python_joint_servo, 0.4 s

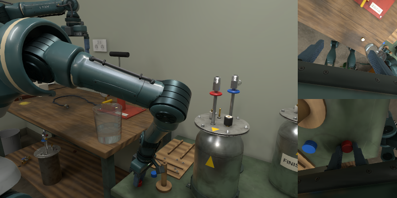R joints 30 72 -80 98 75 -37 -50, 303 -355 680, 5 24 -97, -96 26 1, 27. L joints 118 12 -97 72 -63 98 -120, 484 27 1175, 0 0 -100, 0 -100 0, 110. Torso joints 414. Base. Camera -317 -609 1231, 91 31 -29, 32 -95 0
right.servo_j([0.525, 1.259, -1.398, 1.717, 1.316, -0.651, -0.867])
right.gripper.move(0.027)
left.servo_j([2.067, 0.212, -1.692, 1.261, -1.105, 1.707, -2.090])
left.gripper.move(0.110)
torso.move(0.414)
base.move(0.000, 0.000, 0.000)

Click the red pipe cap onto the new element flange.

right.servo_j([0.529, 1.284, -1.390, 1.753, 1.307, -0.662, -0.833])
right.gripper.move(0.001)
left.servo_j([2.067, 0.213, -1.692, 1.263, -1.105, 1.706, -2.089])
